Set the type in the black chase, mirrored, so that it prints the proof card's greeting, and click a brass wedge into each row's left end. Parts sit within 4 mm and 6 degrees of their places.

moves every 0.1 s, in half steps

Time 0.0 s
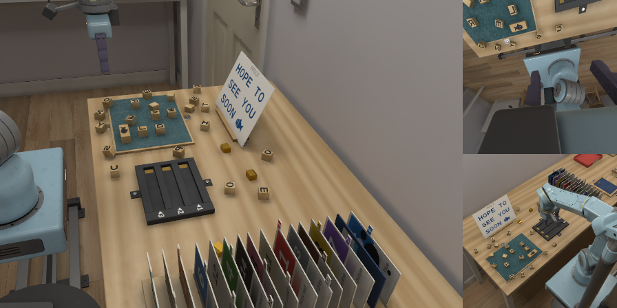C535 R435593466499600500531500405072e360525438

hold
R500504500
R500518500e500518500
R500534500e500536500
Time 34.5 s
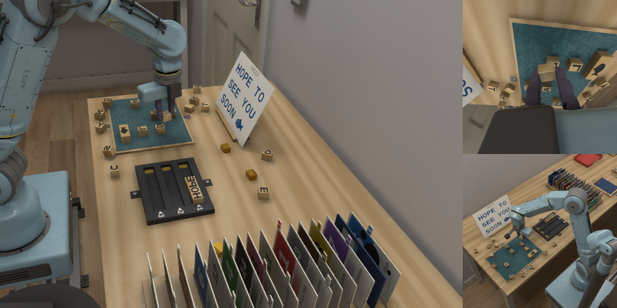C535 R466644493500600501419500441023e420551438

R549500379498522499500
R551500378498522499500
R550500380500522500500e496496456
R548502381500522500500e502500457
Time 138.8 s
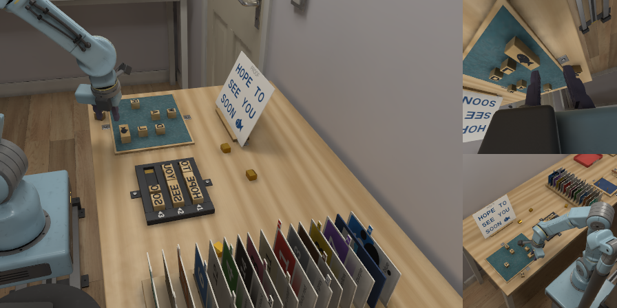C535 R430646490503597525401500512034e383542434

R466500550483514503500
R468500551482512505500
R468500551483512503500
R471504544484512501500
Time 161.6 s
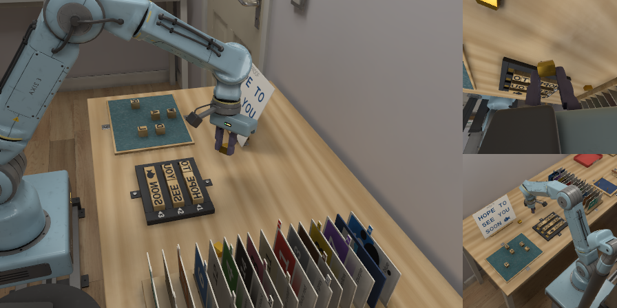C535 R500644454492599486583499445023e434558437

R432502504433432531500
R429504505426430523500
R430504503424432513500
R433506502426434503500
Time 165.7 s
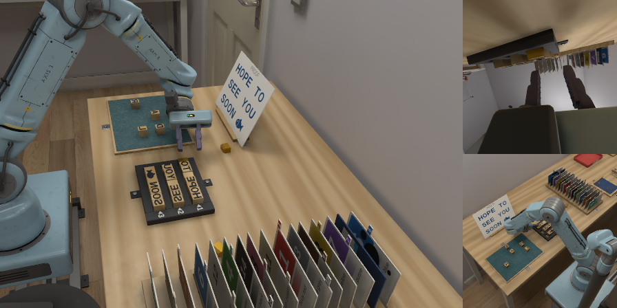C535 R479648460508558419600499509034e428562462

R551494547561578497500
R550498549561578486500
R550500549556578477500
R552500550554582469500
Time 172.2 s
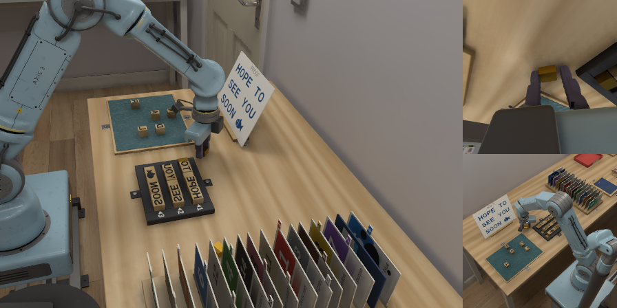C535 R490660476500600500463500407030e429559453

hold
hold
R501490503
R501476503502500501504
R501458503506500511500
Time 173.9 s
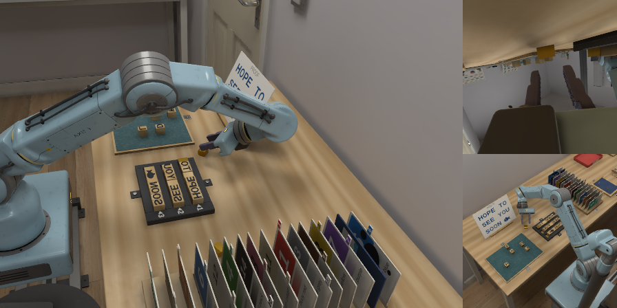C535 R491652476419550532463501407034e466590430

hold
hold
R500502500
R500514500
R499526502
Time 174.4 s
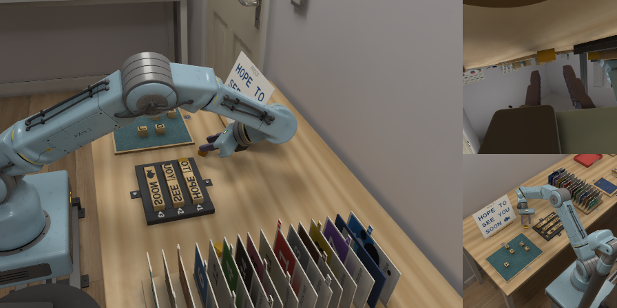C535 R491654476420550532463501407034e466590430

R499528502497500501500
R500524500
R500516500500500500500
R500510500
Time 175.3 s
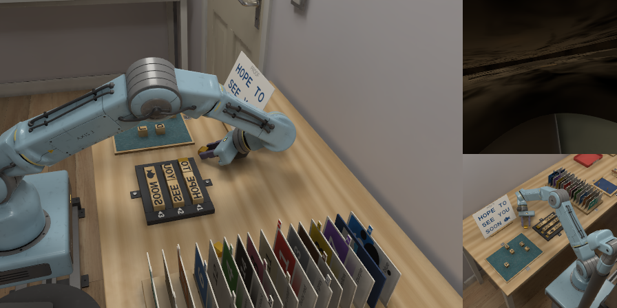C535 R492659477419550532463500407031e467593430

hold
hold
hold
hold
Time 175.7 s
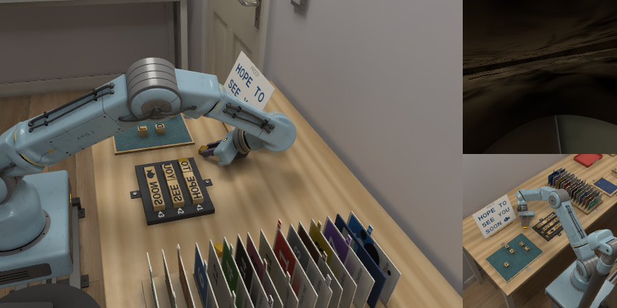C535 R492659477419550532463500407023e468593430

R498490499
R498472499
R494456495496506489500
R486444487487516474500
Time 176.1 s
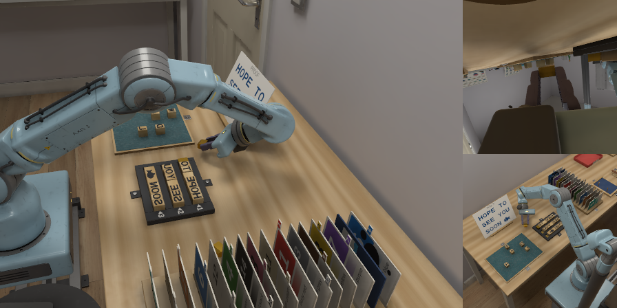C535 R491653476423555533460500408023e465588430

R477446478481524460500
R474466475473528453500
R475484473470532451500
R471492471464534448500
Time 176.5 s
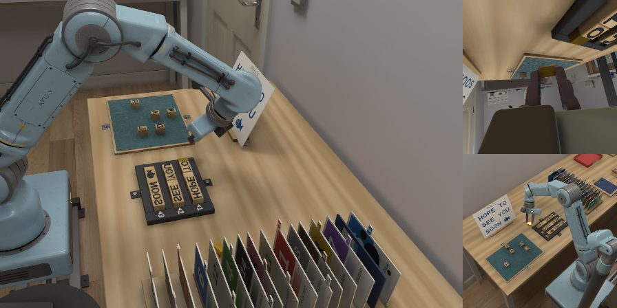C535 R485646470456584532440499420023e443564432

R468496468456536447500
R469498466453538450500
R475500469456534458500
R478500472457530465500
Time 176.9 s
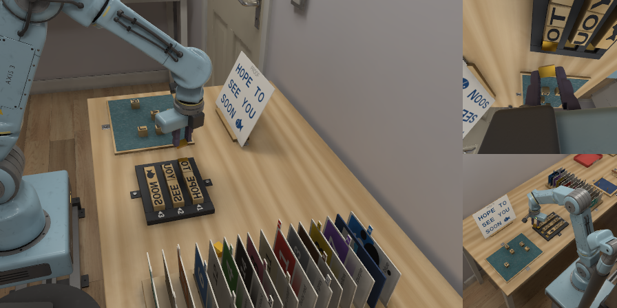C535 R478645463494600507421499438023e418550437

R478500477458528467500
R478504477456528471500
R479508475454530475500
R477510474452530476500
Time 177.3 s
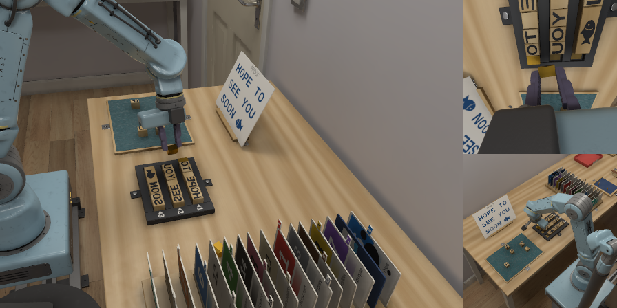C535 R474646459511597478411500454023e408547443

R480514477458524481500
R487520485469518486500
R495516491482512492500
hold
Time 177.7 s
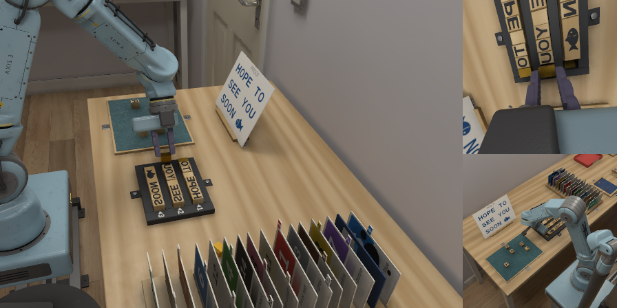C535 R471649455517587453406501467023e408549450

hold
R500500500
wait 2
R498510499499500502500
R498520499
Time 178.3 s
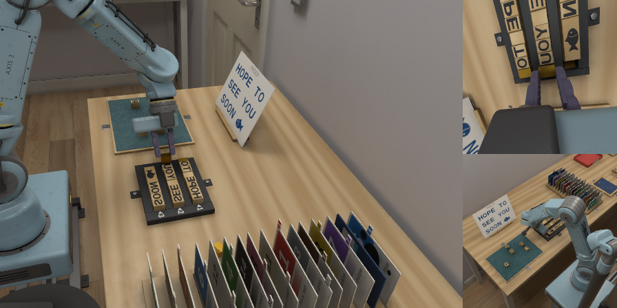C535 R471650455517587453405501467023e409549450

R498524499499500502500
R500522500
R500518500
R500514500
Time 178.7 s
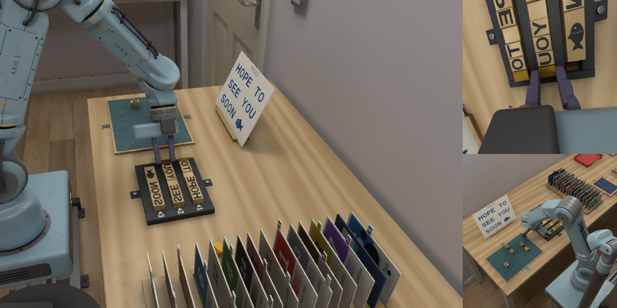C535 R471655455516587453406500467023e412551452

R499512497
R499516497
R499520497
R499524497
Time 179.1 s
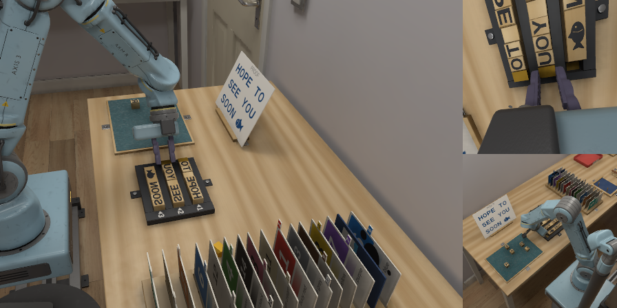C535 R471655455516586452405500467023e412551453

R499524497
hold
hold
hold
R499512497
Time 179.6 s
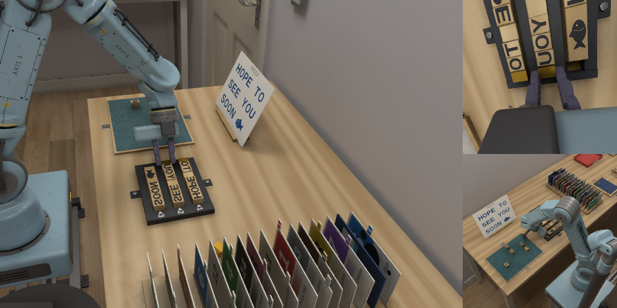C535 R470656455516586452405499467023e413551454

R499506497
R499502497
R499498497
R499496497
hold
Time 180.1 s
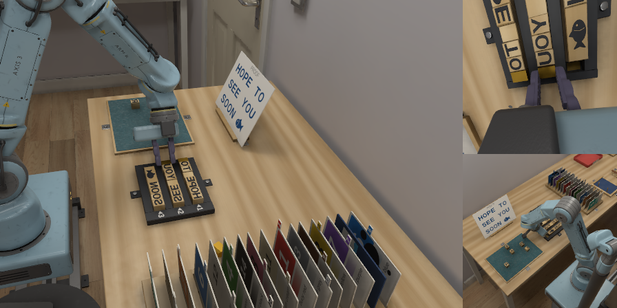C535 R470656455516587453405500467023e412551453

hold
R500500500
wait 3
R500500500500500500510
R500500500500500500507
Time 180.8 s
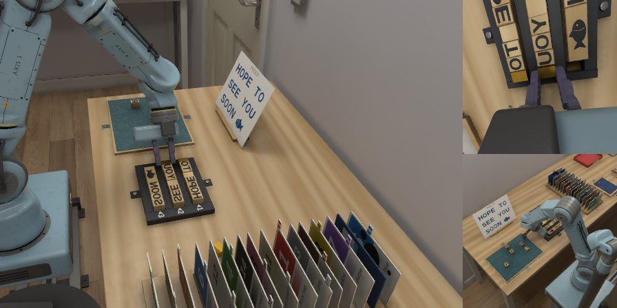C535 R471656455516587453405500467026e413551453

hold
hold
R498496499
R501484498
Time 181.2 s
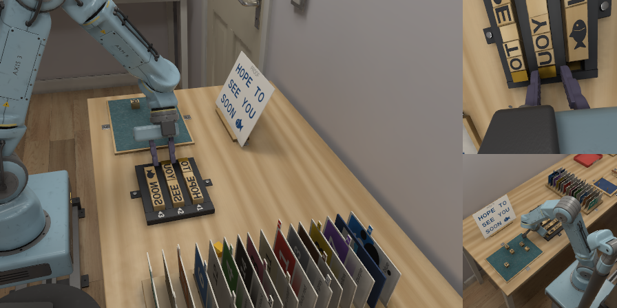C535 R471656455516587453406500467030e412551453

R504468491500504500500
R512454479500512500500
R523456460500522500504
R535474433500534500500
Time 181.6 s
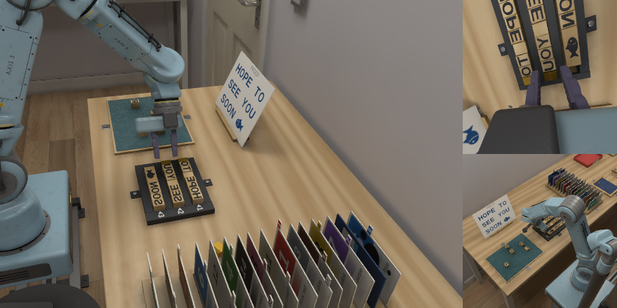C535 R473647450512587451403500476032e410549449

R547490412500542500500
R554498401500550500500
R555498398500554500500
R555500398500552500500
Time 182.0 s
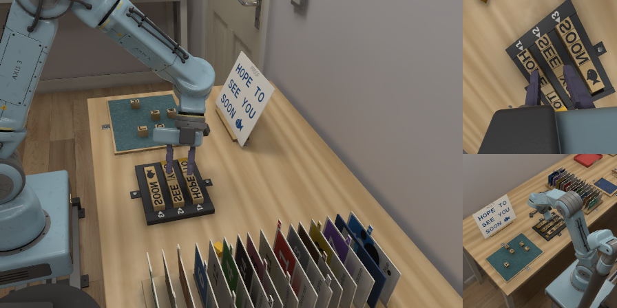C535 R484646429493587451401500513034e421553446

R555500395500552500500
R554500397500550500500
R555502400500550500500
R554504401500550500500
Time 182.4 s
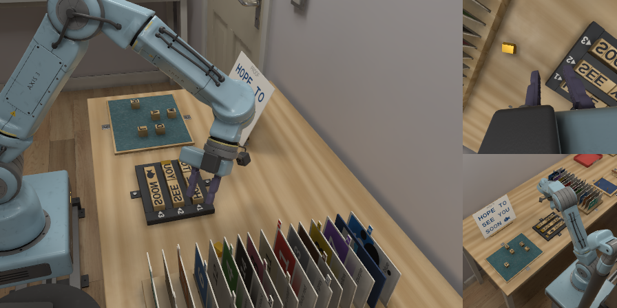C535 R496646406475587457413499550034e438562441

R547508412499544497500
R538516427499536497500e559546459
R529526447500526500500e548542463
R516532470500514500500
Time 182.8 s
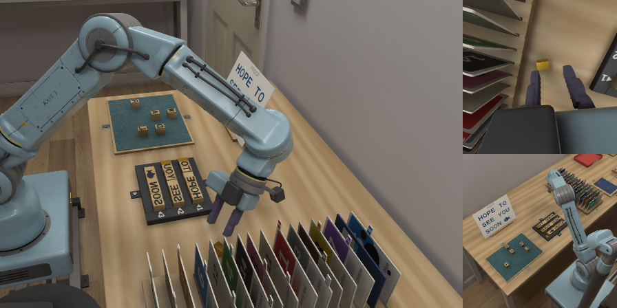C535 R505650390464587466431500572034e452572432

R505526489
R503514497
R500504500500500500500
R499500502
hold
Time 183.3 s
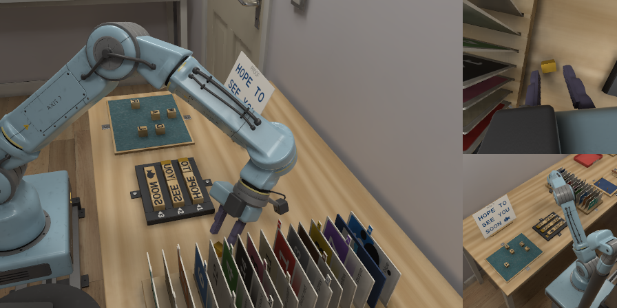C535 R505653388463587466433500574034e454575431

hold
hold
R500512500
R500524500
R502528501
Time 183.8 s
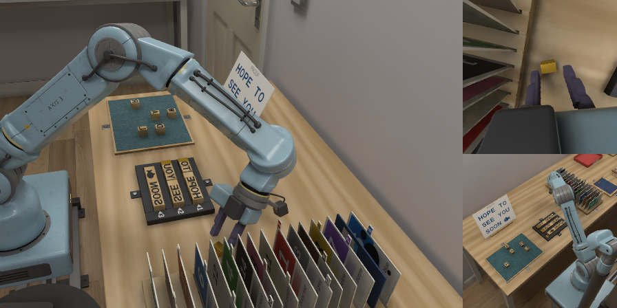C535 R505655389463587466433500574034e455575432

R500522500
R500514500
R500508500
hold
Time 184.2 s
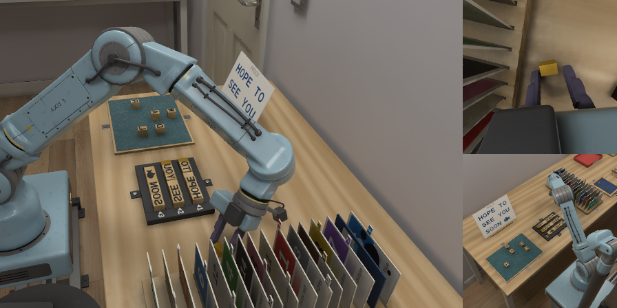C535 R505659389463587466433500574034e456577432

hold
hold
R500500500500500500481
hold
hold
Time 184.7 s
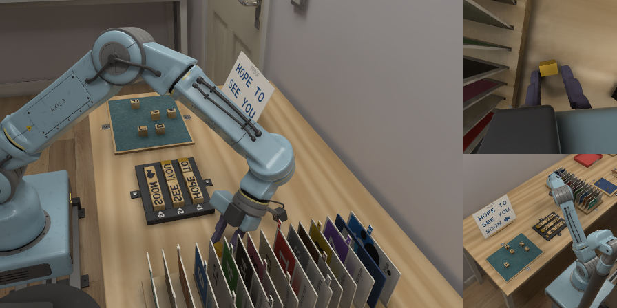C535 R505659389463587466433500574027e456577432

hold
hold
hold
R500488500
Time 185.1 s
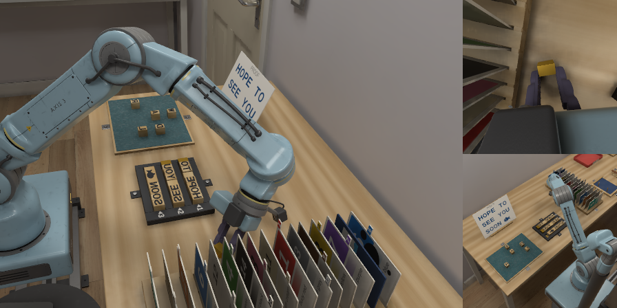C535 R505659389463587466433500574023e456577432

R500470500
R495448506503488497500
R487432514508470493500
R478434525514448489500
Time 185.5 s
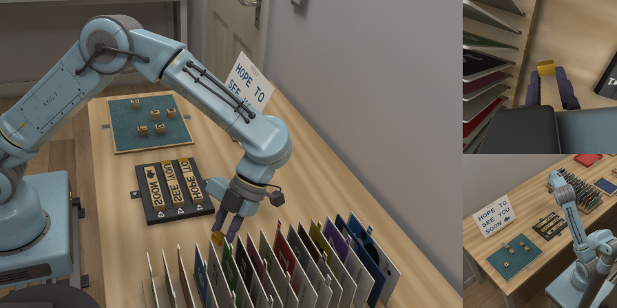C535 R505651389467588466428500569023e449570432

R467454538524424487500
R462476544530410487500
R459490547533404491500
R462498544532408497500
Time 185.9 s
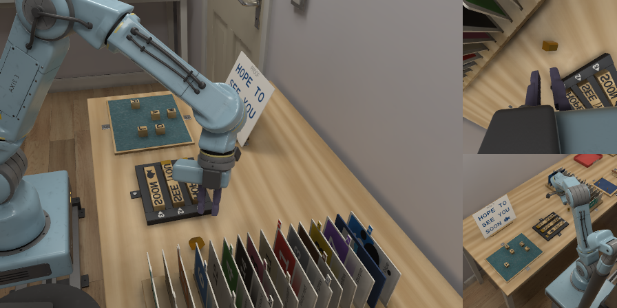C535 R496643399498597475400500507015e427554428

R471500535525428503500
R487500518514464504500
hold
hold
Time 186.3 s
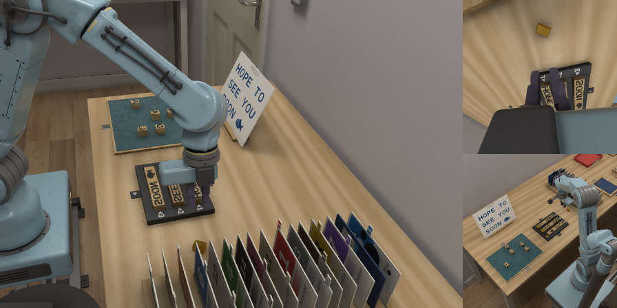C535 R493643404503599487403499474015e421551424

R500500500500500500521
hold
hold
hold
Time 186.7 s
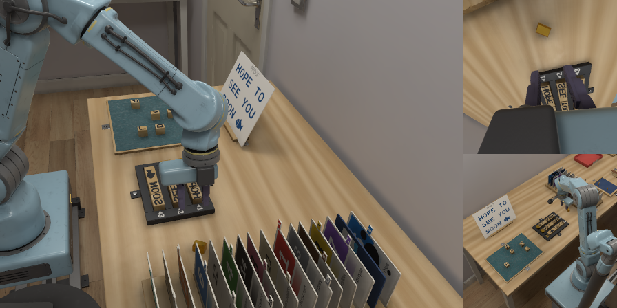C535 R493643404503599487403499474036e421551424

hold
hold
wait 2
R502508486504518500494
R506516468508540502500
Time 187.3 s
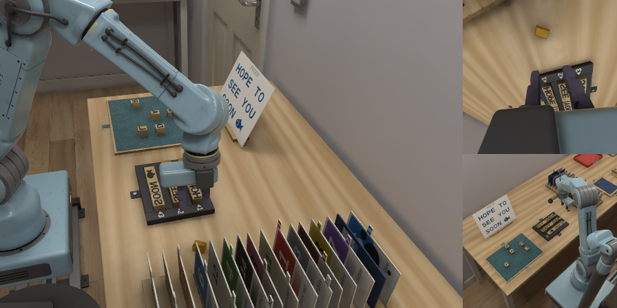C535 R493643403502599488402500480034e422551424

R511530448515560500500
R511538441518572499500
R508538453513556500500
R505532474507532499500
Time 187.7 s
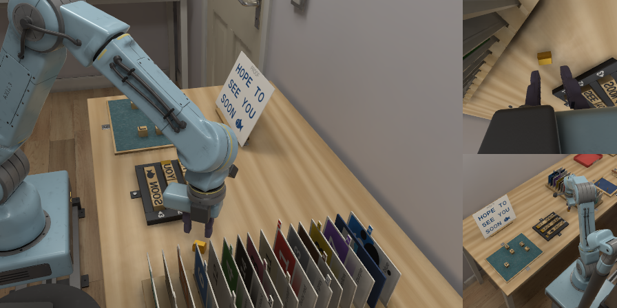C535 R495652391499600499404499527030e430556419

R502518490
R501506498501504498500
R500500500
hold
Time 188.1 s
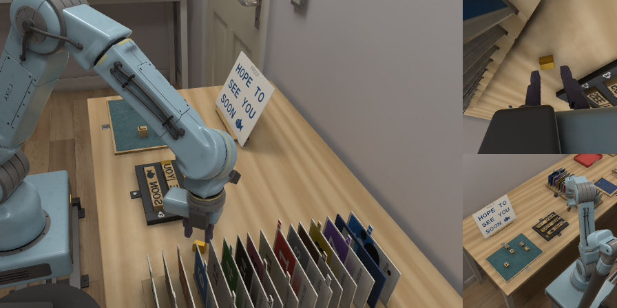C535 R495653390500600500405500531030e431557418

R500500500
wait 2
R500498500473498510500
R500496500446496517500
R503498503436496519500
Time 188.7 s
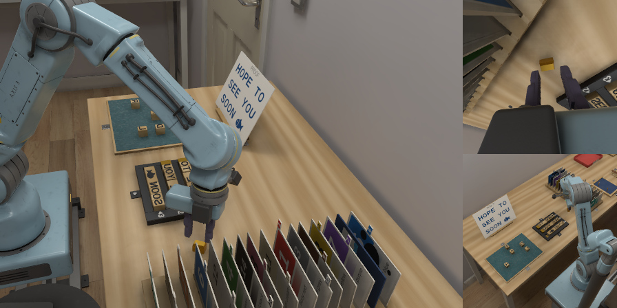C535 R495653391494598481404499529030e434558425

R503498499437498517504
R504498500457498511500
hold
hold
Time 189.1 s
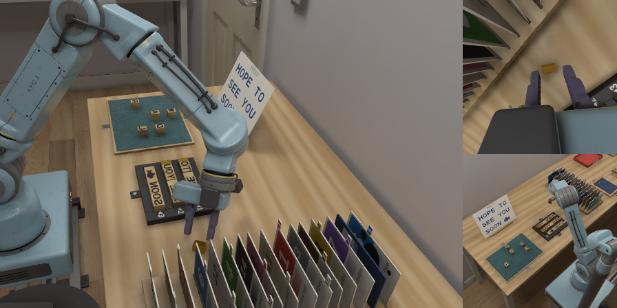C535 R496652391486587453404500528034e438561437

hold
hold
hold
R499514502497500501500
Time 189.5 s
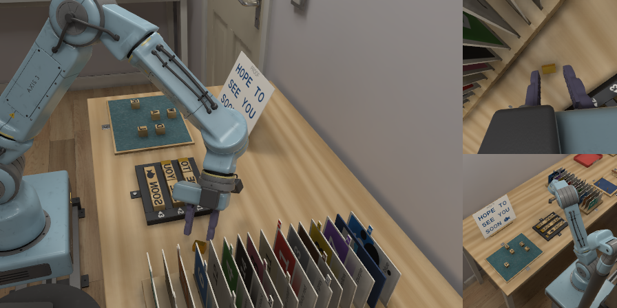C535 R496652390486587452404500528034e438561437

R501528503
R501532503
R500526500
R500518500
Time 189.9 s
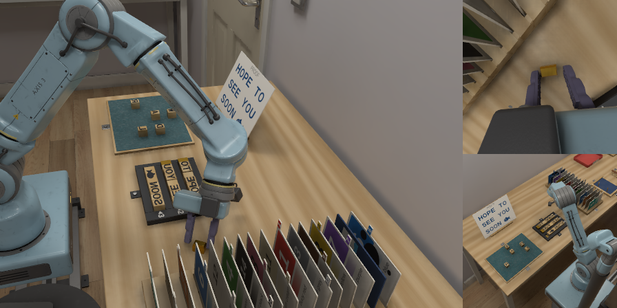C535 R496659391486586451404500528034e441564439

R500510500
hold
hold
hold
R500500500500500500481
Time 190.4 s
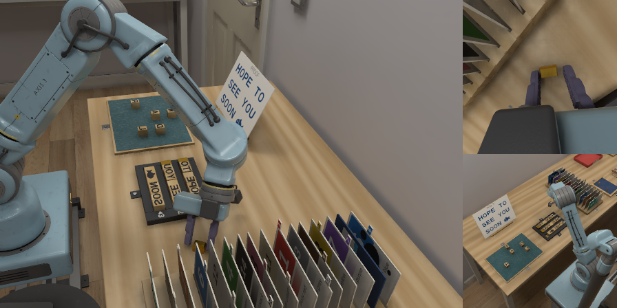C535 R496659391486586451404500528034e442564439

hold
hold
hold
hold
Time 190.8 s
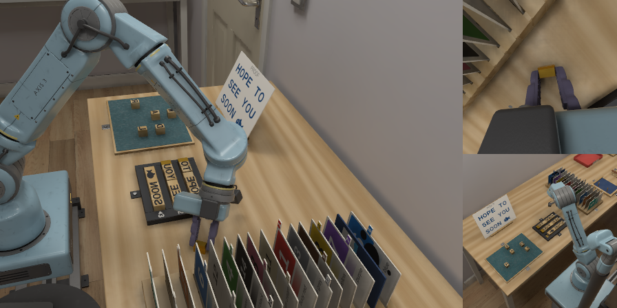C535 R496659391486586451404500528023e442565439

hold
R500490500
R500472500
R500448500
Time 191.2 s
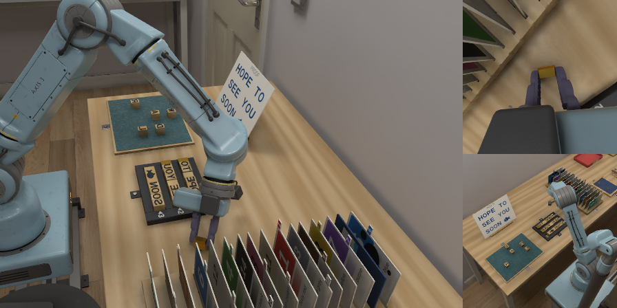C535 R496657391486586451404500528023e441563438

R500428500
R500416500500498500500
R497414501502498501500
R497414501503498499500
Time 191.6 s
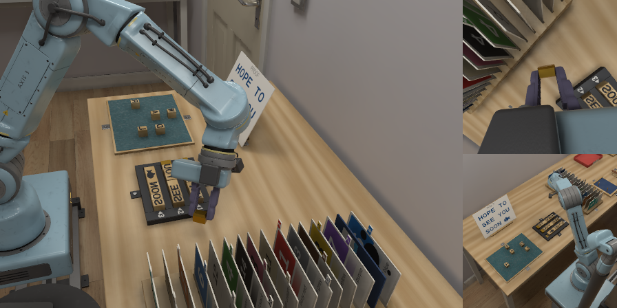C535 R496639391486587452404500527023e432557437

R498416504503496499500
R497414507505490498500
R493418515512480497500
R492440518525466498500
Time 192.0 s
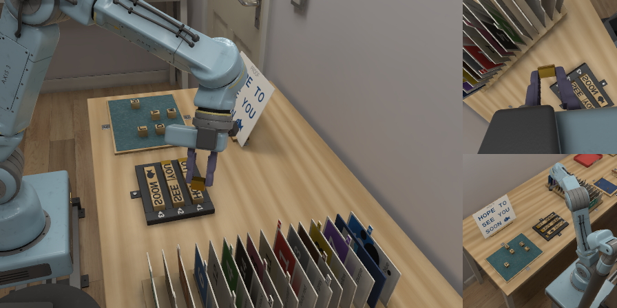C535 R495621393492589456402500519023e422552435

R494472519538448500500
R494494517544438500500
R496498514546436506500
R498500510542438510500
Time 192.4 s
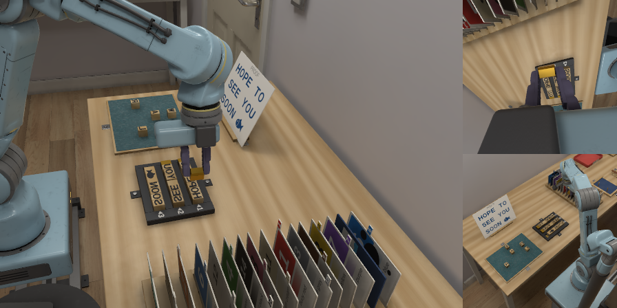C535 R493617397502599489404499471023e415548427

R498502508539440516500
R496500509538440522500
R498500508537440526500
R499500506531440528500
